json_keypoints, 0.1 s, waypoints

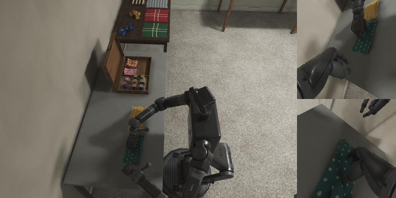R 472 40 822, -1 -1 -100, 17 99 -1, 34, tips 15 13 124, 15 81 125, 6 43 74, -10 40 66, -21 39 60. L 459 270 931, 0 0 -100, -67 74 0, 5, tips 15 -32 124, 16 -61 125, 7 -44 74, -9 -41 66, -21 -39 60. Base. Camera 286 742 2336, 6 -62 -78, -100 -7 -2
{"right": {"points": [473.2, 40.9, 942.1, 467.7, 12.8, 822.5, 477.0, 66.4, 821.8], "thumb": [15.1, 12.8, 123.9], "index": [15.4, 81.1, 125.2], "middle": [6.2, 43.4, 74.3], "ring": [-9.8, 40.0, 66.3], "little": [-21.3, 38.9, 59.8]}, "left": {"points": [458.7, 270.1, 1050.6, 450.7, 279.7, 930.6, 467.9, 260.9, 930.6], "thumb": [14.9, -32.1, 123.9], "index": [15.8, -61.4, 125.2], "middle": [6.6, -43.8, 74.1], "ring": [-9.4, -40.5, 66.4], "little": [-20.9, -38.8, 59.9]}, "base": [0.0, 0.0, 0.000]}

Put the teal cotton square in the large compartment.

{"right": {"points": [473.0, 40.8, 939.0, 467.6, 13.2, 819.4, 476.7, 65.7, 818.7], "index": [15.5, 81.3, 125.2], "middle": [6.1, 43.7, 74.1], "ring": [-9.9, 40.0, 66.6], "little": [-21.4, 38.9, 60.1]}, "left": {"points": [459.1, 269.6, 1050.1, 451.0, 279.3, 930.1, 468.3, 260.2, 930.2], "thumb": [15.0, -31.9, 123.9], "index": [15.7, -61.7, 125.2], "middle": [6.5, -43.7, 74.2], "ring": [-9.5, -40.6, 66.4], "little": [-20.7, -38.8, 59.9]}, "base": [0.0, -0.6, 0.000]}
